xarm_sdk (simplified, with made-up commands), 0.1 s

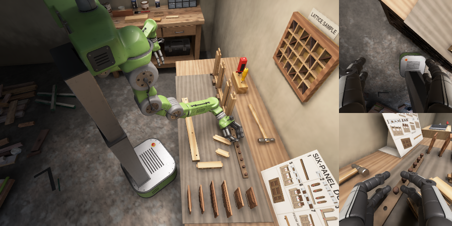R 475 -481 66, 1 -91 -42, -100 -1 0, 22, tips 19 -19 146, 18 19 147, -18 18 146, -18 -19 147. L 427 315 230, 0 0 -100, 0 -100 0, 126, tips 18 74 147, 18 -74 147, -18 -74 147, -18 74 147. Base. Camera -102 -699 989, 31 54 -78, 81 -58 -8
right.set_servo_cartesian([475.2, -480.8, 65.7, 179.4, -65.2, -88.7])
right.set_gripper_position(145)
right.move_thumb(18.6, -18.8, 146.4)
right.move_index(18.4, 18.8, 146.7)
right.move_middle(-18.4, 18.5, 146.5)
right.move_ring(-18.4, -18.8, 146.9)
left.set_servo_cartesian([426.6, 314.6, 230.3, -179.9, 0.1, 0.0])
left.set_gripper_position(850)
left.move_thumb(18.4, 74.0, 146.6)
left.move_index(18.4, -74.1, 146.5)
left.move_middle(-18.4, -74.1, 146.5)
left.move_ring(-18.4, 74.1, 146.5)
base.move(0.0, 0.0, 0.0)

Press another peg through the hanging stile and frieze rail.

right.set_servo_cartesian([474.9, -480.9, 63.4, 179.7, -65.1, -88.7])
right.move_middle(-18.4, 18.9, 146.6)
right.move_ring(-18.4, -18.3, 147.0)
left.set_servo_cartesian([426.2, 314.7, 230.4, -180.0, 0.1, 0.0])
